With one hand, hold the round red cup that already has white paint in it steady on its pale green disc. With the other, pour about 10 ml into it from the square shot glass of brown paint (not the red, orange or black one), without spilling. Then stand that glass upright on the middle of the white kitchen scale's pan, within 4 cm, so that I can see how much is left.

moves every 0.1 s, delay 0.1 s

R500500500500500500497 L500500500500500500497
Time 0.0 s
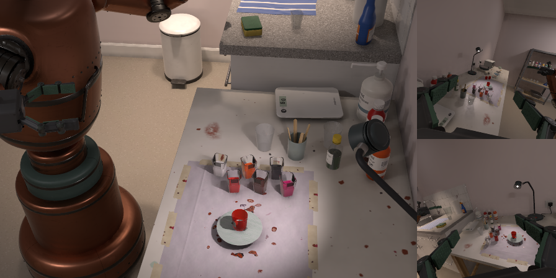C541 R416673484596510525525498403138e314743478 L505671629516512402401503484138e438726716

R504501501 L499501498501500500500
R511503502500500500489 L498502494502499501492
R523507505 L496504488504498501500
R535512507500500500485 L494507482506497502489
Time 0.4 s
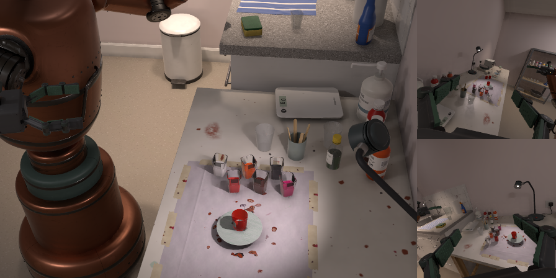C541 R418673485596510525525498403128e314743478 L504672628516513402401502484130e438726716

R546516509500501501500 L491510475508496502500
R554519509500502502483 L489512469510495503484
R558520510500504506500 L487514464511494504500
R560520510500506511485 L487515462512493505483
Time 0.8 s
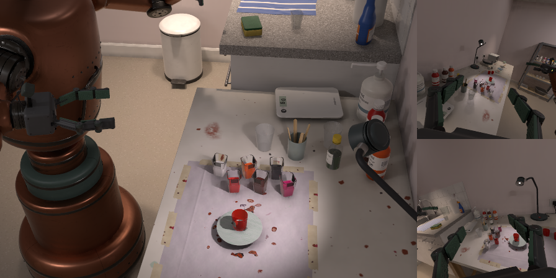C541 R435679488596512524524498403108e321743474 L501675618521524405402501479114e439723718

R560520510500508515500e532449450 L486516461512493505500
R560521510500510517484e542439448 L486516461513493504484
R559521510501510517500 L486516460513493504500
R559521510501510517484 L486516460513493504485e526470482
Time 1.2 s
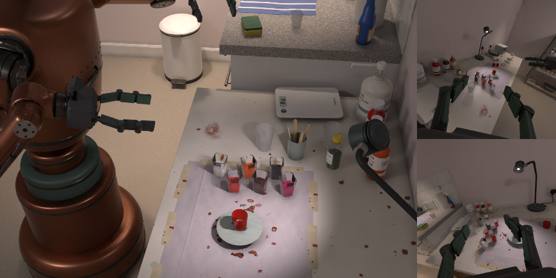C541 R456687493595529515515502401090e332728459 L497681604527539412404499470093e444714719

R557520509500510517500 L487515462513493505500
R554518508500510516500 L487514464512494504500
R549516506500509515490e559430484 L488512467511494504491
R544515505500508513500 L488512469510495503500
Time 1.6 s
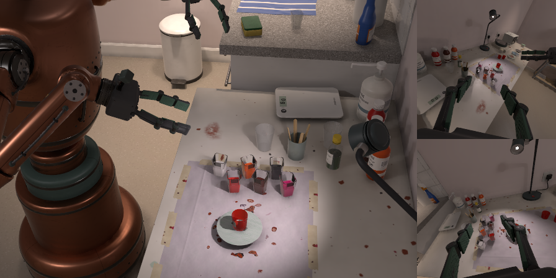C541 R477694497588547505504504400076e354703447 L493686590531553421407499462080e453703712

R541514503500508512500e563480502 L490510472509495503500
R543515505501508513495e574507511 L490511473509496503500
R549517508501508514500e584515520 L490511472509496504500
R553517510501508515500 L490511472509496503500
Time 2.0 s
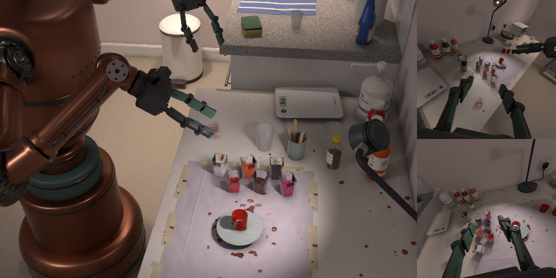C541 R492700499579561497493504400062e376693447 L490691580533563430410499457072e461696701

R552517510500508515500 L491510474507496502500
R546515509500507513500 L491508477504498501497
R538513508500506511500 L492506481502499501497
R530510506500505508500 L494505485
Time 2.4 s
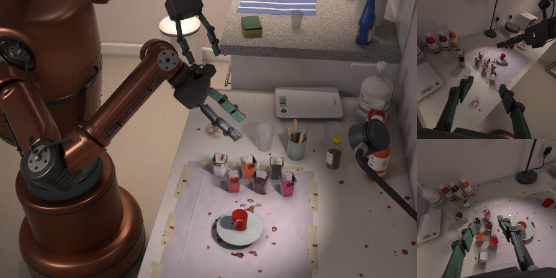C541 R510706503567574490484501401062e404695457 L487694571534569436412500453070e467691690

R522507504500504506500 L495503489
R514504503500503504500 L496503492
R507502502
hold
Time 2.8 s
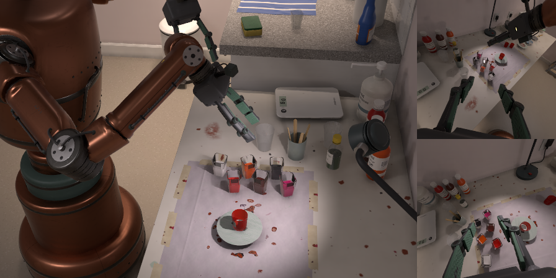C541 R517709505560579487479500402062e415694465 L486696567534570437412500453069e469690685

hold
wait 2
L500500500
R500503500 L500503500
R501510500e500505496 L501510500e503508501
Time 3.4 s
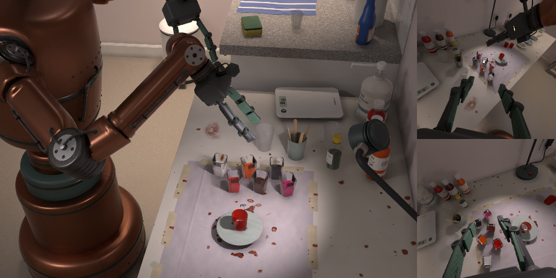C541 R518709505560579487479500402062e416694465 L485696566534570437412500453069e469691685

R501520500e501511494 L501519500e506517501
R501529500e502518492 L502528500500500501500e508524501
R501534500500500501500e501522492 L502533500e508528502
R500530500e502522493 L500530500e508527501
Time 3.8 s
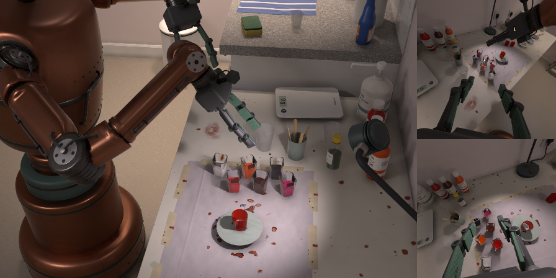C541 R518715505560579487479500402062e416697464 L486702566534570437412500453069e470696685

R500526500e503522494 L499527500e508526500
R500524500e503522494 L500524500e509524499
R500524500e503522494 L500524500e510524499
R499524500e503522493 L499524500e510525498
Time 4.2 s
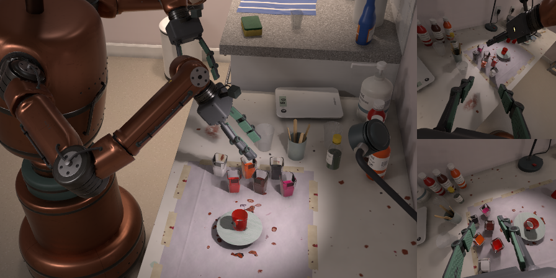C541 R518726505560579487479500402062e417705461 L486712566533570437412499453069e473705685

R500524501e504522494 L499524500e510525498
R500522500e504521494 L499523500e510524498
R499521500e504521494 L499521500e510522498
R498517500e503519493 L499518501e511520497
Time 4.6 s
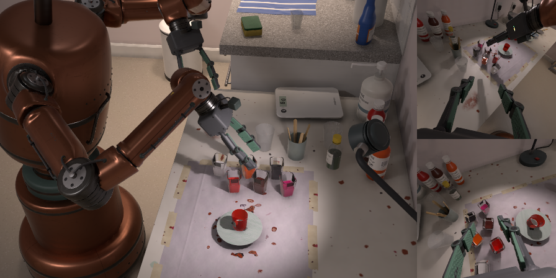C541 R518734505559579487479500402062e419713459 L486721566533570437412499453069e477714685

R498511500500500499500e504515494 L498512501e511516496
R499503501e502507496 L497504501500500499500
L498499500
hold
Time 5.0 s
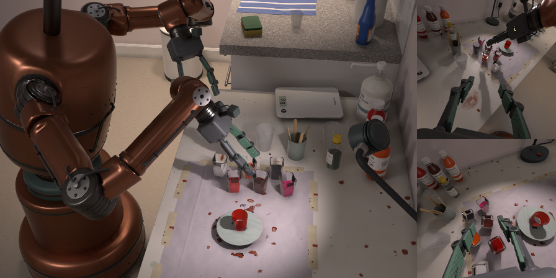C541 R518739505560579487479500402062e420719457 L486726566533570437412499453069e480720684

hold
hold
hold
R501501500500502500500
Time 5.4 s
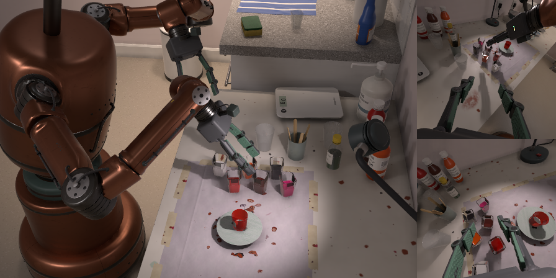C541 R518739505560579487479500402062e420718457 L486726566534570437412500453069e480719684

R503504500500505501495
R507509500501510501500
R510512500501514502491
R510514500501516502500
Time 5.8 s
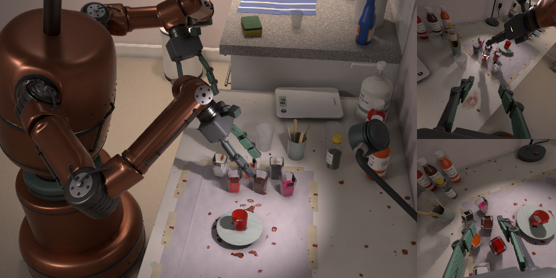C541 R519740505559579484474500404058e422719459 L486726566534570437412500453069e480719684

R509516499500515502500
R507518499500512501500
R505520499500508501500
R503519499500505500500
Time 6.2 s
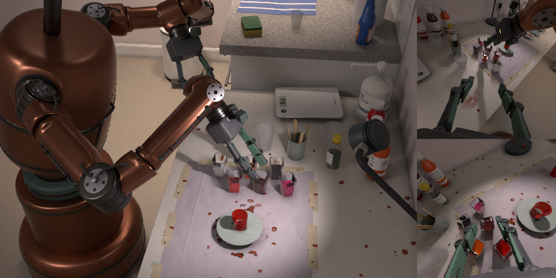C541 R522746505553581475457500410053e429721464 L486726566534570437412500453069e480719684

R502517499500502500500
R501514499
R501511499
R501507500
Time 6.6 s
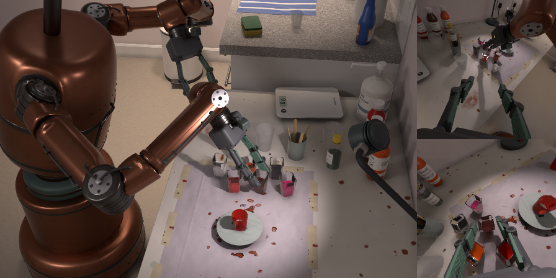C541 R524752504552581472453500412053e429723465 L485726566534570437412500453069e480719684

hold
R500501500
R499500500500500500495
hold
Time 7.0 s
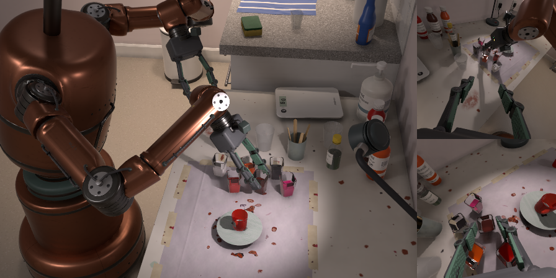C541 R524754504552581473453500412053e429724465 L485726566534569437412500453069e480719684

hold
hold
R500499500500500500484
hold
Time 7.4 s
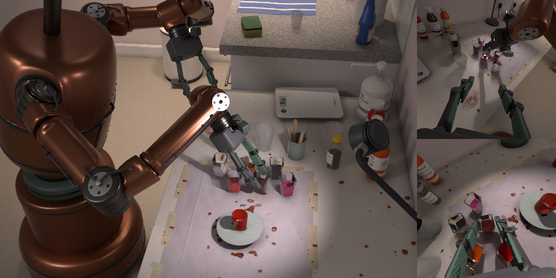C541 R524754504552581473453500412048e429724465 L486726566534570437412500453069e480719684

hold
hold
hold
hold
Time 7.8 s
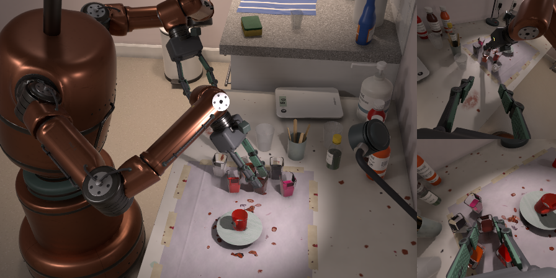C541 R524754504552581473453500412038e429724465 L486726566534570437412500453069e480719684

R500500500500500500492
hold
hold
hold
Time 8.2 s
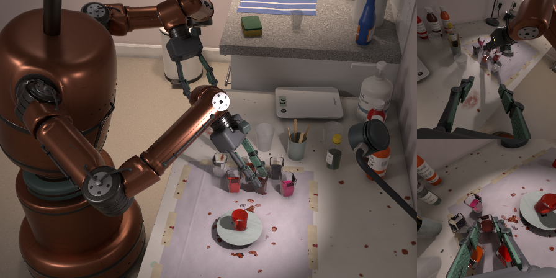C541 R524754504552581473453500412038e429724465 L485726566534569437412500453069e480719684

hold
R499492500 L500500496
R499484500500499500500 L501500490
R500473500498495500500 L501500481
R500469499496490500500 L501499474
R500469498493485500500 L502499466
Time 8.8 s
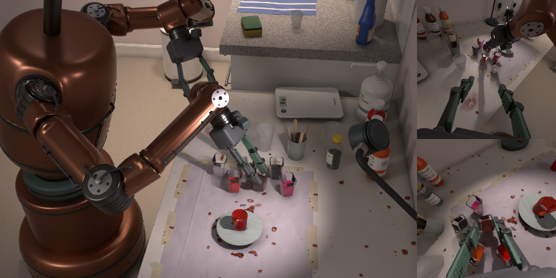C541 R524750504552581473455499411038e429722464 L486726563534570437412500453069e481719681

R499472496492482500500 L503499460
R498475494491480501500 L503500455
R497477491491479501500 L504500453
R497480487491479501500 L504500452
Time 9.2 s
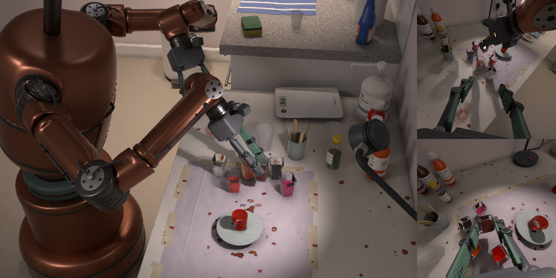C541 R524739503557579477473491404038e427716462 L487726550534570437412500453069e484717668

R496482484491479501500 L504500452
R496486481491479501500 L504500452
R495489479491479500500 L505502452
R495492478491479500500 L506502453
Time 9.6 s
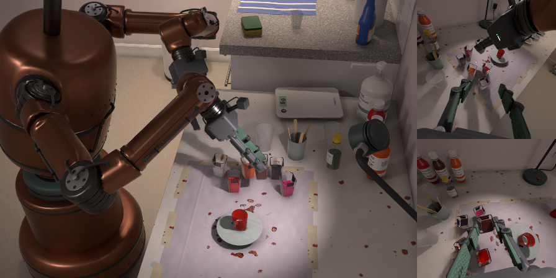C541 R523733498561577483499479402038e420712457 L490726533534570437412500453069e485715652

R494494477491479500500 L506504453
R494496476490480501500 L506505453
R494498476490480501500 L506506453
R494499476490480501500 L507508453
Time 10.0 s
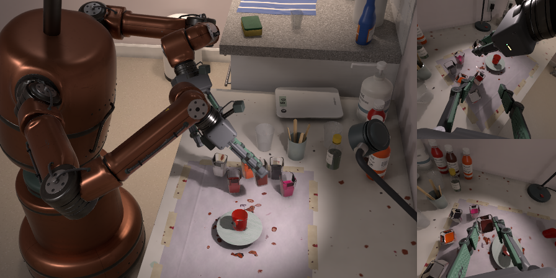C541 R521731490565576491524469408038e410710451 L492728516534570437412500453069e483714637

R494499477491479500500 L508509454
R494499477491479500500 L508512455
R494499477491479501500 L509514457499500500500
R494499477491479501500 L510515461
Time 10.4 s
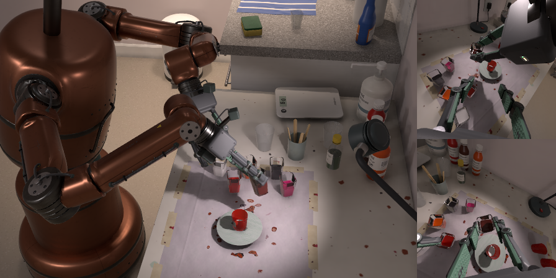C541 R520731481566575499545459421038e401709448 L495731499534570437412500453069e479713623

R495498476491479501500 L510516465
R495498477490479500500 L509517471
R494498477490480500500 L508516476
R494499479491481500500 L508514482
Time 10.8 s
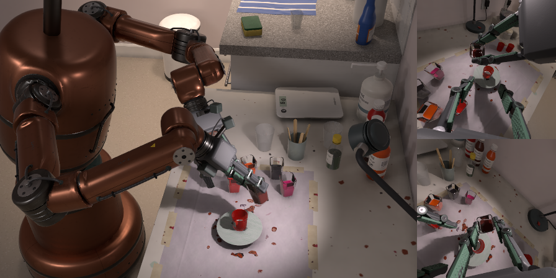C541 R518731473565576507564451441038e396709446 L499737486533570437412500453069e474713612

R495499481492483501500 L507512486
R496499484493486501500 L505510490
R497499487494488501500 L503507493
R497499491495491500500 L502504497
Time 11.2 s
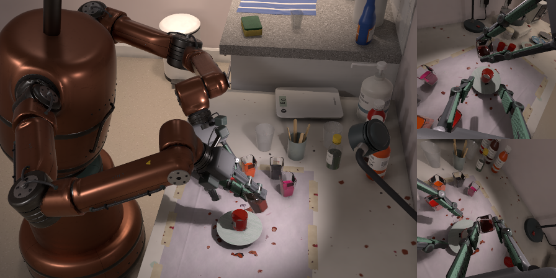C541 R517730465562577513575446461038e395710446 L502742480533570437412500453069e471714607

R498499494497494500500
R498499497498497500500
hold
hold
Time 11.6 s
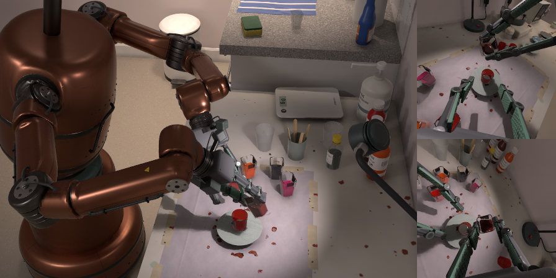C541 R516730462561578515578445470038e395710446 L502743479534570437412500453069e470715606

hold
hold
hold
R500499501 L499498501
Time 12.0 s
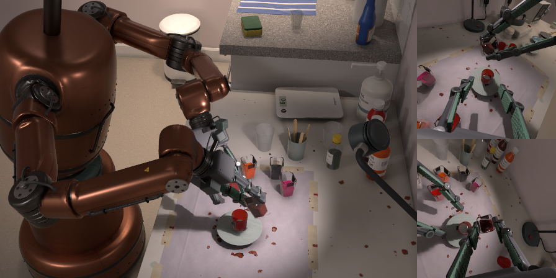C541 R516730462561578515578445470038e395710446 L502743479534570437412500453069e470715606

hold
hold
hold
hold
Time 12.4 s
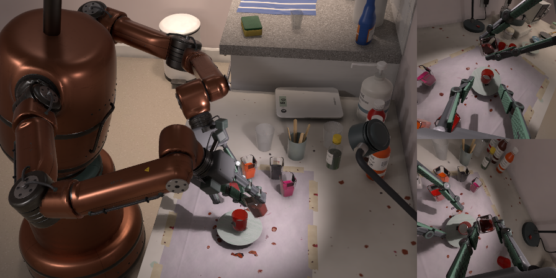C541 R516730462561578515578445470038e395710446 L502743480534570437412500453069e470715606

hold
hold
hold
hold
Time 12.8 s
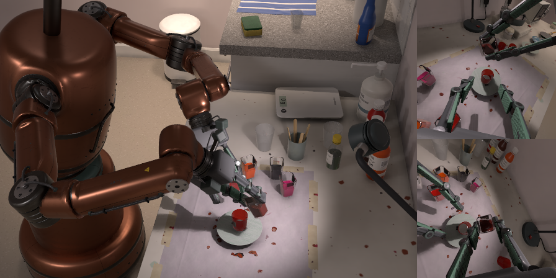C541 R516730462561578515578445470038e395710446 L502743480534570437412500453069e470715606

hold
hold
hold
hold
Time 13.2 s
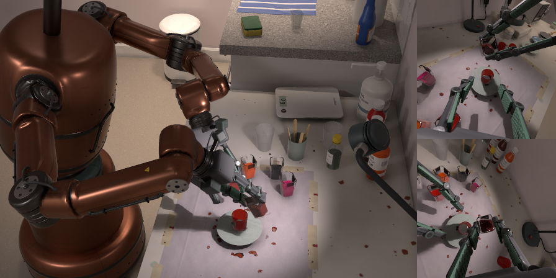C541 R516730462561578515578445470038e395710446 L502743480534570437412500453069e470715606

hold
hold
hold
hold
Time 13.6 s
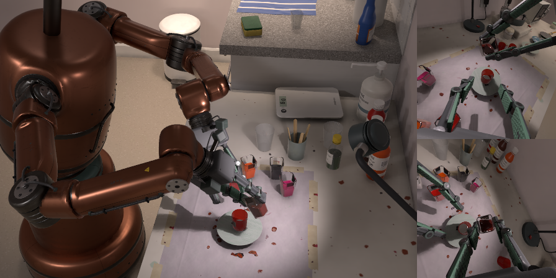C541 R516730462561578515578445470038e395710446 L502743480534570437412500453069e470715606

hold
hold
hold
hold
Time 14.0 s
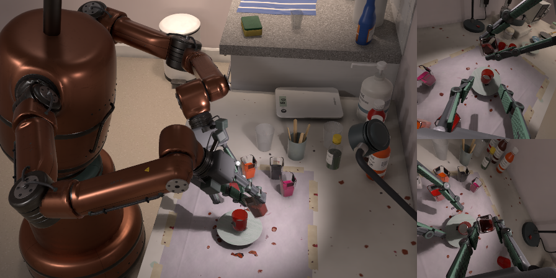C541 R516730462561578515578445470038e395710446 L502743480534570437412500453069e470715606

hold
hold
hold
hold
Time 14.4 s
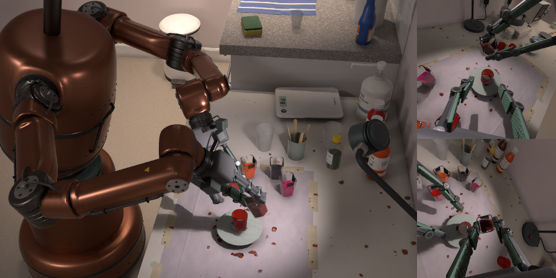C541 R516730462561578515578445470038e395710446 L502743480534570437412500453069e470715606

hold
hold
hold
hold
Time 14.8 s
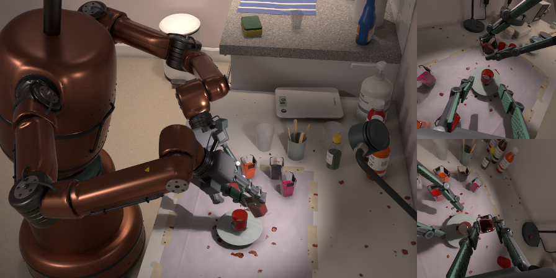C541 R516730462561578515578445470038e395710446 L502743480534570437412500453069e470715606

hold
hold
hold
hold
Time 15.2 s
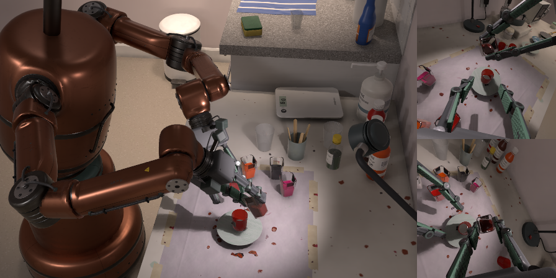C541 R516730462561578515578445470038e395710446 L502743480534570437412500453069e470715606

hold
hold
hold
hold
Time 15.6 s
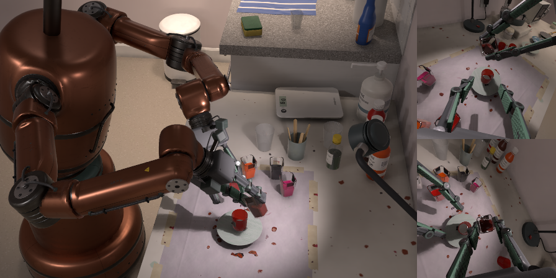C541 R516730462561578515578445470038e395710446 L502743480534570437412500453069e470715606

hold
hold
hold
hold
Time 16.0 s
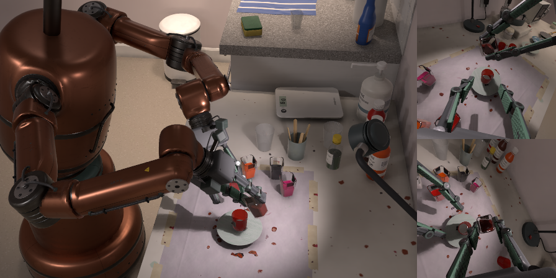C541 R516730462561578515578445470038e395710446 L502743480534570437412500453069e470715606

hold
hold
hold
hold
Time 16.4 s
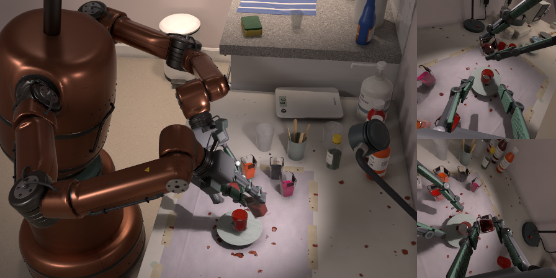C541 R516730462561578515578445470038e395710446 L502743480534570437412500453069e470715606

hold
hold
hold
hold
